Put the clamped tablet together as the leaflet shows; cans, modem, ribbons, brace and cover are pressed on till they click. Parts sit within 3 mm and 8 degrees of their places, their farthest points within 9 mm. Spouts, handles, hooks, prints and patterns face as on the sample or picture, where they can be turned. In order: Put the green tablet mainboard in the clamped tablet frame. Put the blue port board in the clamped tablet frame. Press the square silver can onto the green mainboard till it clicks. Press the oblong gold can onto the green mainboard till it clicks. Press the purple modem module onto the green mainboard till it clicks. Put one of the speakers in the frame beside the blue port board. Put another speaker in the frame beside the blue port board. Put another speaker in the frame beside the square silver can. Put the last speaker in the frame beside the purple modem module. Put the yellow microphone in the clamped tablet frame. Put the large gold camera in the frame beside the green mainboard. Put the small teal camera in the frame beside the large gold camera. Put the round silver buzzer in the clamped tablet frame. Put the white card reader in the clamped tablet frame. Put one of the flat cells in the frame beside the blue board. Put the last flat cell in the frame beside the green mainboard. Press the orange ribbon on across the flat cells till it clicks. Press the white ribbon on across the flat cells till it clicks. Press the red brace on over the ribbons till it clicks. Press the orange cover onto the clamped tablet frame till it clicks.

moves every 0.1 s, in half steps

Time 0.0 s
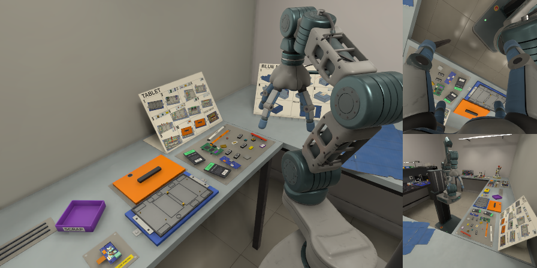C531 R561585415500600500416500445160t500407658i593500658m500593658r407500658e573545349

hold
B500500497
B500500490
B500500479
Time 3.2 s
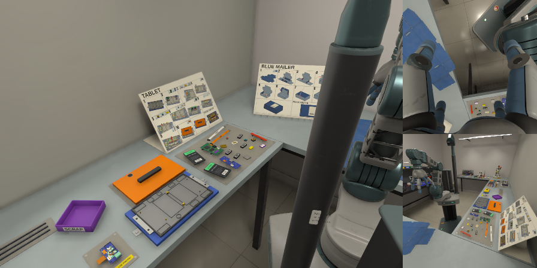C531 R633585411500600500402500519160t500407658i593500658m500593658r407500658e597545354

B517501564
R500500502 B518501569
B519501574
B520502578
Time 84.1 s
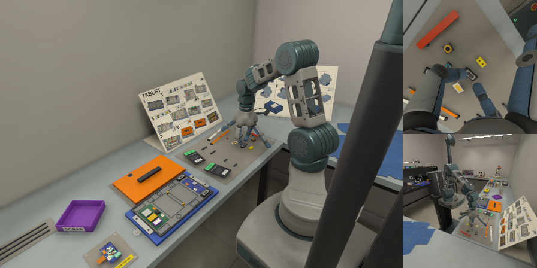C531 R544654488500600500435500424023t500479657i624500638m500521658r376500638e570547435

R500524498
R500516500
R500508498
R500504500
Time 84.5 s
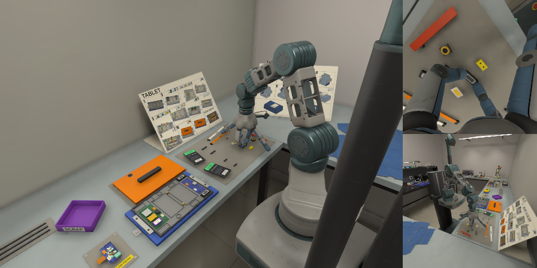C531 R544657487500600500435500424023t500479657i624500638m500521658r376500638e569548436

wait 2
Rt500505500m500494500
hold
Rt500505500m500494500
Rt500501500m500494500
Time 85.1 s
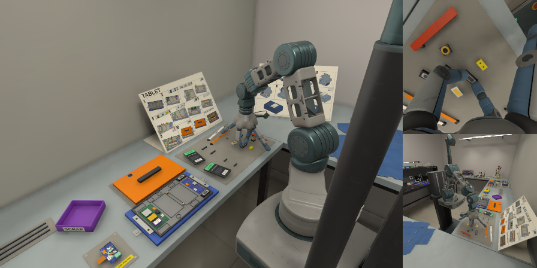C531 R544657487500600500435500424016t500482658i624500638m500517659r376500638e569548436

Rt500503498m500495497
Rt500506497i497500503m500491495r504500503
Ri493500506r507500506
Ri493500506r507500506
Ri493500505r507500505
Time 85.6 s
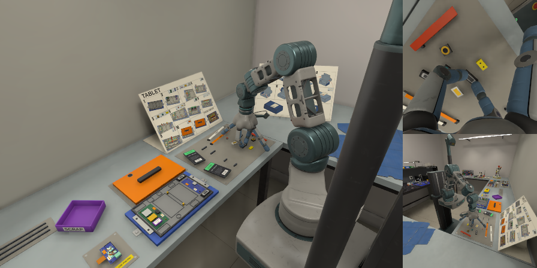C531 R544657488500600500435500424016t500482658i618500643m500517658r382500643e569548436

Ri493500505r507500505
Ri493500505r507500505
R500498500i493500505r507500505
R500488500i493500505r507500505
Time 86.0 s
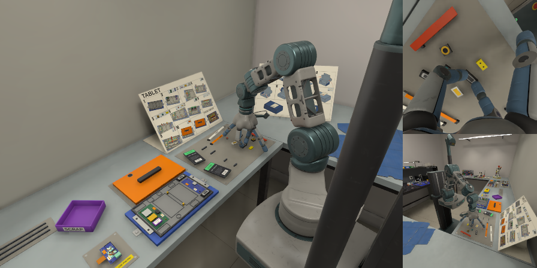C531 R544657487500600500435500424016t500482658i610500649m500517658r390500649e570548436

R493474495
R483460483
R463462465i500500499r501500500
R442472448
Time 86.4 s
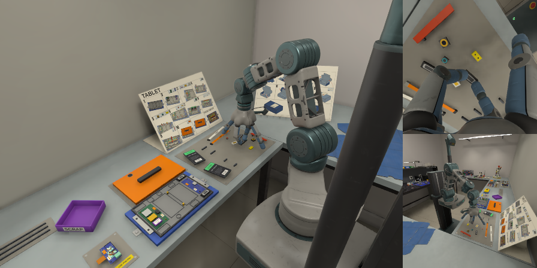C531 R540650484500600500435500424016t500482658i606500652m500517658r395500652e570545431

R424484435i500500499
R417494425i496500502r503500501
R418498423500502500500e474496475
R417500425e473498481
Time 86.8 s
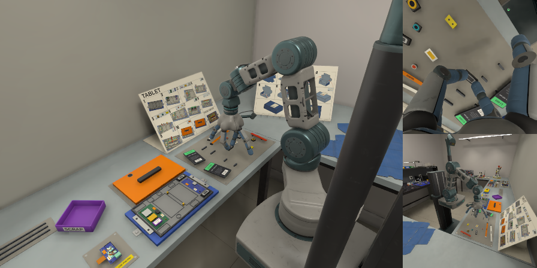C531 R526648471500600500434500425016t500482658i604500652m500517658r396500653e564543424

R415500425
R414500423
R416500423
R418500423
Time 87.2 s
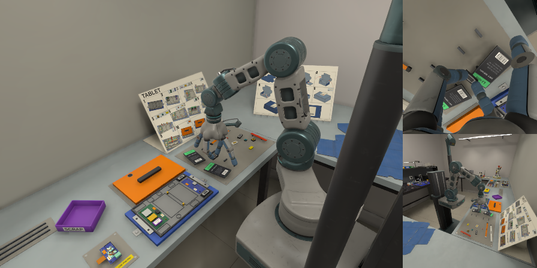C531 R506648453500600501434501425016t500482658i602500653m500517658r398500653e556542420

R415500425
R413500425
R415500425498502500500
R418500423
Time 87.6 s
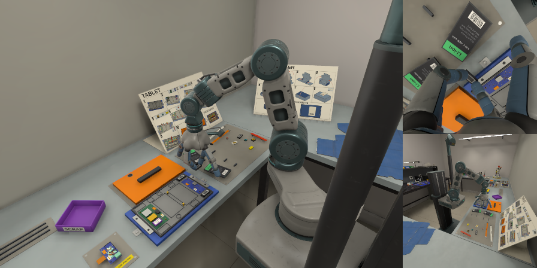C531 R488648437500600500433500425016t500482658i602500653m500517658r398500653e545543417

R416500423
R416500423
R415500425
R417500425
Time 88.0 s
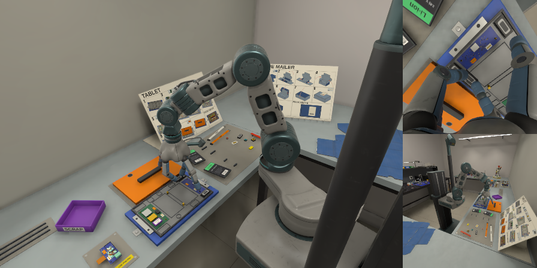C531 R472648423501600500433500426016t500482658i602500653m500517658r398500653e530545412

R417500425
R415500425500502502500
R419502428
R424502431
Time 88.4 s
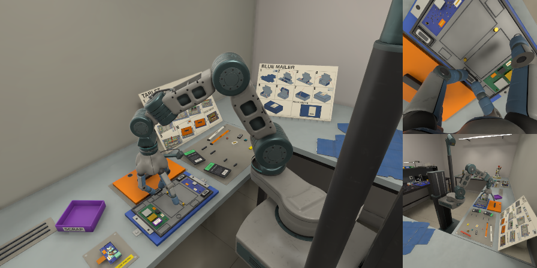C531 R452648405501600500432500426016t500482658i602500653m500517658r398500653e515549405

R433506440
R447510453e457526479
R465514470e470522487
R486516486
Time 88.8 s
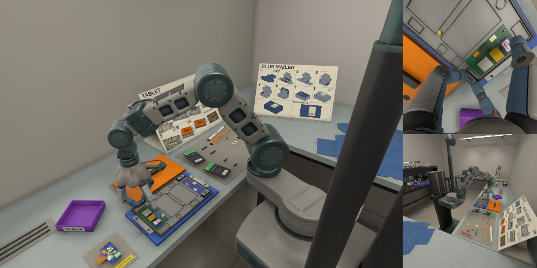C531 R441650395501600500432500426016t500482658i602500653m500517658r398500653e505554400

R497514495
hold
hold
hold
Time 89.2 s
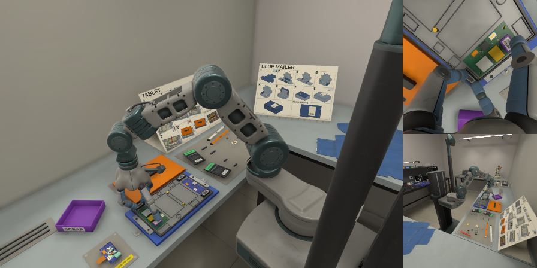C531 R440652394500600500432500426016t500482658i602500653m500517658r398500653e504554400

hold
R500504500
R500508500
R500508500
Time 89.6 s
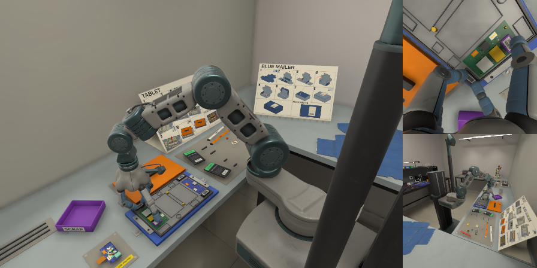C531 R440653394500600500432500426016t500482658i602500653m500517658r398500653e504554400

R500506500
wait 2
Rt500506497
Rt500504498i506500497m500494497r494500497
Rt500500499i513500492m500500498r485500491
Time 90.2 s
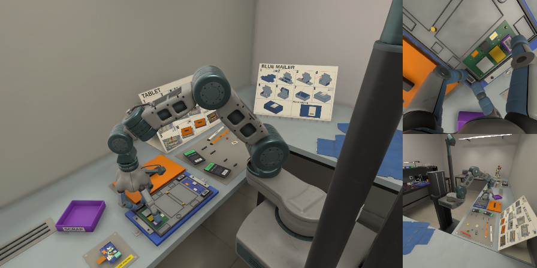C531 R440653394500600500432500426016t500482658i605500652m500517658r395500652e504555400

Rt500497499i514500490m500504499r484500490
Rt500497500i514500490m500504500r486500490
Ri510500492r490500492
Ri507500494
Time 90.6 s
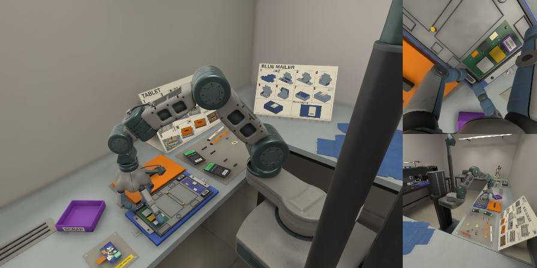C531 R440653394500600500432500426022t500479657i622500640m500521657r378500640e504555400

hold
R500498500
R500490500
R503482505
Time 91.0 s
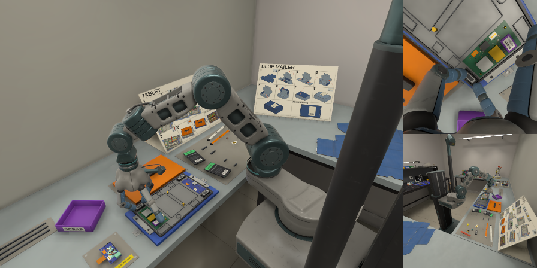C531 R440652394500600500432500426023t500479657i624500639m500521658r376500638e504554400

R519482521
R536488540
R553492560500498500500
R565496572500496500500
